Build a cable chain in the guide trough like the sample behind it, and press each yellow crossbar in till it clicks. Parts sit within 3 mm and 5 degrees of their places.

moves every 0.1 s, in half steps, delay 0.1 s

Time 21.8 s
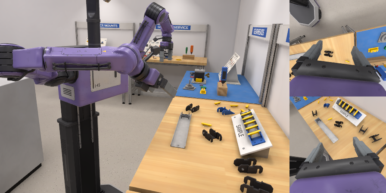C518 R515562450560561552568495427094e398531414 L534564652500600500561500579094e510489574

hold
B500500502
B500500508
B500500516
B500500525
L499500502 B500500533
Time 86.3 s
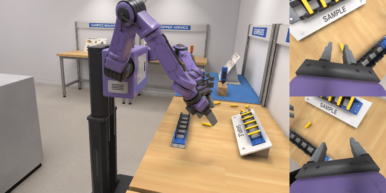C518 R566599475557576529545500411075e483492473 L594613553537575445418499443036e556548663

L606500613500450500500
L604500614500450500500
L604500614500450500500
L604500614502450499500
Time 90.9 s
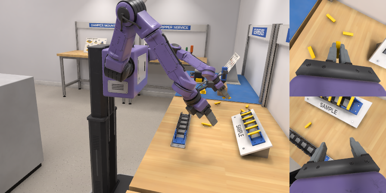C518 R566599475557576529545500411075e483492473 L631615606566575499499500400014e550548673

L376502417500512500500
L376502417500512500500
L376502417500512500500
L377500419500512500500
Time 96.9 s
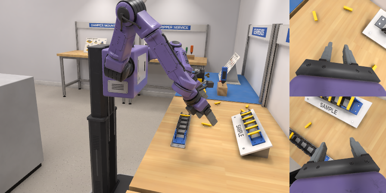C518 R566599475557576529545500411075e483492473 L598611601564576512520499402036e550544673

L599502611501464502500
L599508611501464502500e482516524
L598516609500466500500
L595534606500468500500
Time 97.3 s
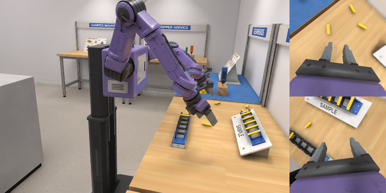C518 R566599475558576529545500411075e483492473 L612612617560577523537499407036e546545677

L591550601502468499500
L577562588502472499500
L559564566502478499500
L539552543
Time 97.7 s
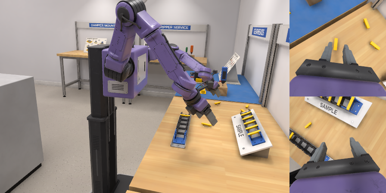C518 R566599475557576529545500411075e483492473 L628621635554577534553500415036e547550676

L521534523499494498500
hold
L502506501
L500502500500500500500
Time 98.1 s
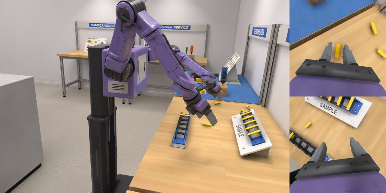C518 R566599475557576529545500411075e483492473 L630626638554577536556500417036e548551675

hold
hold
L503520495
L506538492
L506548492
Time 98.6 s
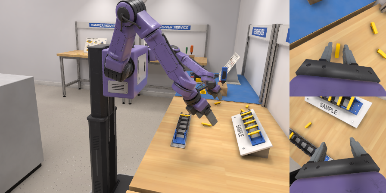C518 R566599475557576529545500411075e483492473 L631628637553577536556500417036e549552674

L503542497
L502526499
hold
hold
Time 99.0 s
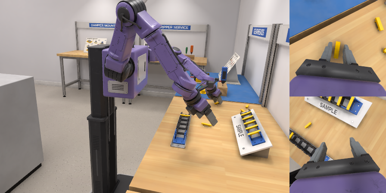C518 R566599475557576529545500411075e483492473 L631634637553577536556500417036e551554672

L500500500500500500464
hold
L500502500
hold
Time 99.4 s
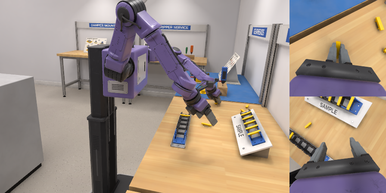C518 R566599475557576529545500411075e483492473 L631634637553577536556500417014e551554672

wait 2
L498478501
L497452497
L486418481500504500500
L468402461500510500500
L446412434500518500500
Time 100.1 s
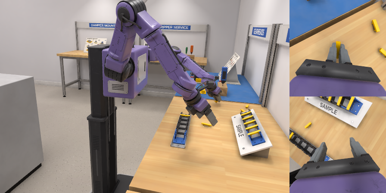C518 R566599475557577529545500411075e483492473 L630626635554577535555500416014e549550675

L427436413501524502500
L414466396501528502500e503488495
L407486387501528502500
L405498386500530500500
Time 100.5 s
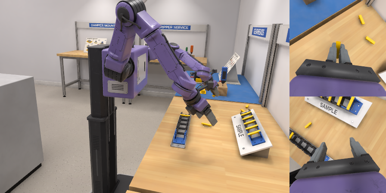C518 R566599475557576529545500411075e483492473 L619615621558577528543500410014e548547675

L406500383500530500500
L404500384500530500500
L404500384500530500500
L404500384500532500500
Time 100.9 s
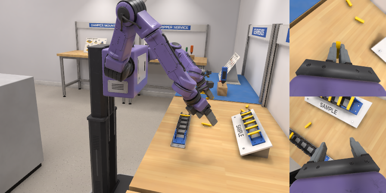C518 R566599475557577529545500411075e483492472 L604615602562577518528500404014e553545668

L405502386500532500500
L405502386499530502500
L404500384499530502500
L404500384501530502500
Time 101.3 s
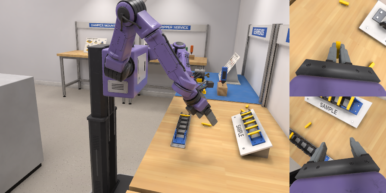C518 R566599475557577529545500411075e483492472 L589615583564577507511500401014e559544656

L404500384500532500500
L402504385500530500500
L403508387498530501500
L403516387498530501500
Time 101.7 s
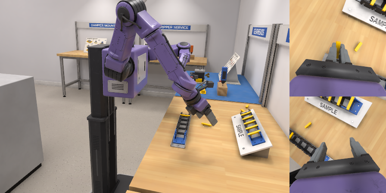C518 R566599475557577529545500411075e483492472 L576615567564577498496500400014e563543643

L406522392498530501500
L419528407500526500500
L437528427500520500500
L461522453500512500500
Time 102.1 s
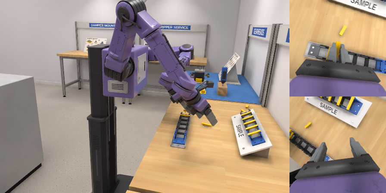C518 R566599475557576529545500411075e483492472 L559619547563577487479500402014e565546620

L479514477499508502500
L491506492
hold
L500502500500500500500
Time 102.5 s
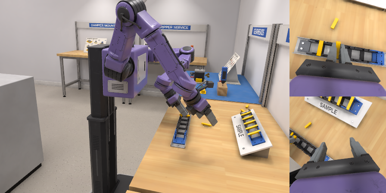C518 R566599475557576529545500411075e483492472 L556621543562577484475500403014e564548617

hold
L500500500
hold
L500504500
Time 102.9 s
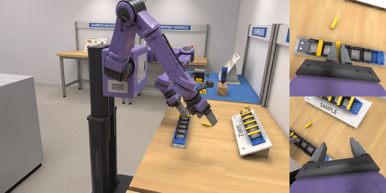C518 R566599475557576529545500411075e483492472 L556622542562577484475500403014e564548617

L500510500
L500520500
L500526500
L501528502
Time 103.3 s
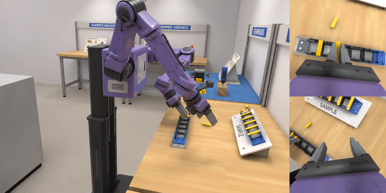C518 R566599475557576529545500411075e483492472 L556624542562577484475500403014e564550616

L501526502
L501520502
hold
L500504500
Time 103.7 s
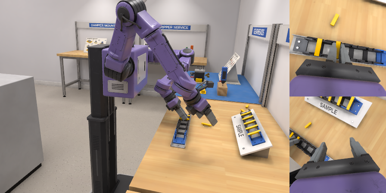C518 R566599475557576529545500411075e483492472 L556627543562577484475500403014e564551616

hold
hold
L500510500
L500516500
L500518500
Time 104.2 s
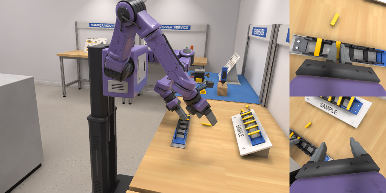C518 R566599475557576529545500411075e483492472 L556627543562577484475500403014e564552616

hold
L500510500
L500504500
hold
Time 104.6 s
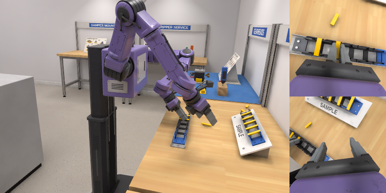C518 R566599475558576529545500411075e483492472 L556628543563576484475500403014e564552615

hold
hold
L500502500500500500522
hold
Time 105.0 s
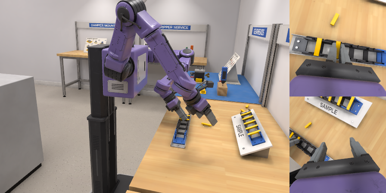C518 R566599475557576529545500411075e483492472 L556628543562577484475500403016e564552615

hold
hold
L501498502
L501484502
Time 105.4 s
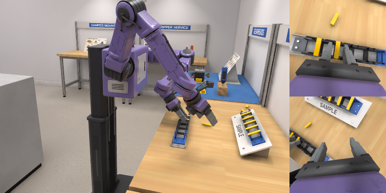C518 R566599475557576529545500411075e483492472 L556628543562577484475500403036e564552615

L500468500
L500454500
L500452500
L500462500
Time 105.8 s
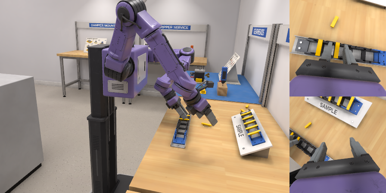C518 R566599475557576529545500411075e483492472 L556622543562577484475500403036e564548617

L500476500
hold
hold
hold
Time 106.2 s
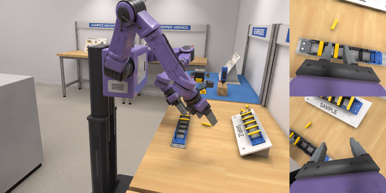C518 R566599475557576529545500411075e483492472 L556619543562577484475500403036e564547617

hold
B501500495
B503500483
R499500498 B506500465
L499500496 B509500448
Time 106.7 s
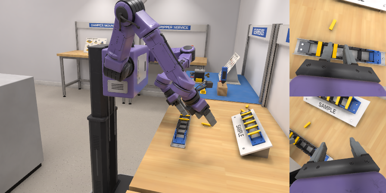C518 R563599470559577526541500409075e480492471 L555619539561577481470500404036e567547612

B512499436
R497500497 B513499430
R498500499 B513499431
B511499439
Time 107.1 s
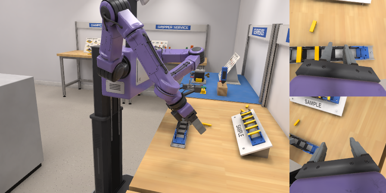C518 R546599451563576515523500403075e465492468 L552619519557577470453500412036e577547590

B509500451
B506500467
B503500484
R505500503 L501500504
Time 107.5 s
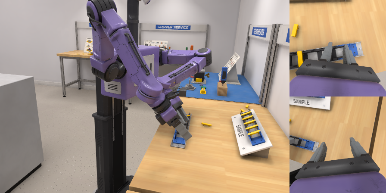C518 R535599442564576509513500401075e456492468 L548619509553577464444500417036e581547577

hold
hold
hold
hold
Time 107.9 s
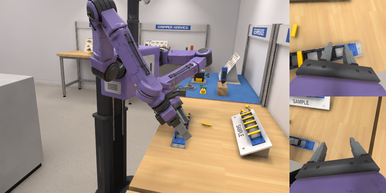C518 R536599442564576508513500401075e457492468 L549619510553577464444500417036e581547577

hold
hold
L514498513
L532494526501498502500
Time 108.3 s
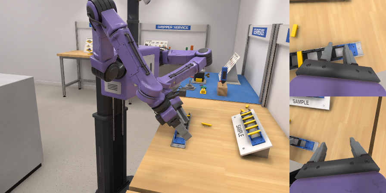C518 R536599442564576509513500401075e457492468 L549619510553577464444500417036e581546578

L559492545
L578492561501496504500
L589494570
L594496575503496503500
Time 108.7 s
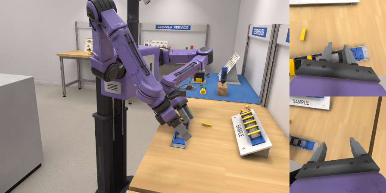C518 R536599442564576509513500401075e457492468 L560618519552578465445499416036e587545592

L594502575503496503500
L594510575
L594518573503496503500
L591522571502496501500
